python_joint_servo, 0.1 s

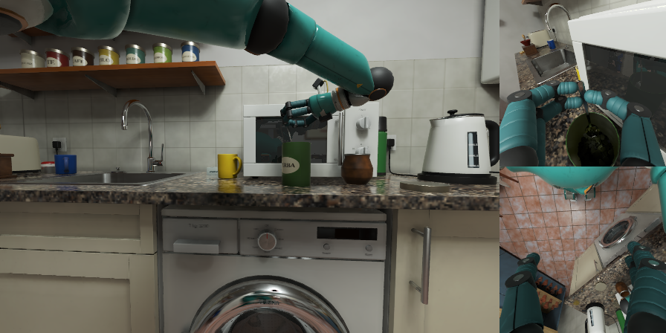R joints 170 41 -78 72 143 -115 -7, 304 16 390, 0 0 -100, 0 100 0, 126, tips 0 -75 146, 12 74 147, -12 74 147. L joints 135 45 -126 54 -109 116 13, 615 432 190, -18 95 -26, 97 13 -21, 4, tips 0 11 129, 12 -14 130, -12 -7 130. Torso joints 396. Camera 157 69 81, 65 76 -5, 76 -65 0
right.servo_j([2.960, 0.709, -1.360, 1.254, 2.495, -2.012, -0.126])
right.gripper.move(0.126)
right.move_thumb(0.000, -0.075, 0.146)
right.move_index(0.012, 0.074, 0.147)
right.move_middle(-0.012, 0.074, 0.147)
left.servo_j([2.353, 0.788, -2.208, 0.944, -1.909, 2.021, 0.225])
left.gripper.move(0.004)
left.move_thumb(0.000, 0.011, 0.129)
left.move_index(0.012, -0.014, 0.130)
left.move_middle(-0.012, -0.007, 0.130)
torso.move(0.396)

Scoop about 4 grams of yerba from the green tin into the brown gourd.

right.servo_j([2.958, 0.710, -1.361, 1.257, 2.495, -2.009, -0.125])
left.servo_j([2.306, 0.753, -2.240, 0.915, -1.871, 2.014, 0.276])
left.gripper.move(0.001)
left.move_thumb(0.000, 0.009, 0.128)
left.move_index(0.012, -0.013, 0.130)
left.move_middle(-0.012, -0.005, 0.129)
torso.move(0.397)
